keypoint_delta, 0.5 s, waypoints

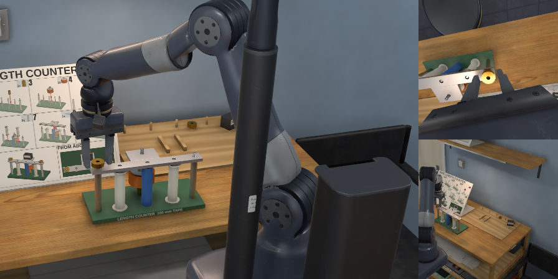R -207 793 1394, 0 100 -1, -89 0 -46, 41. Base. Camera 1805, 3 46 89, 100 -6 0

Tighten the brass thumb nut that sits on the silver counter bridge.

R498502499466500484537501521 B500500500
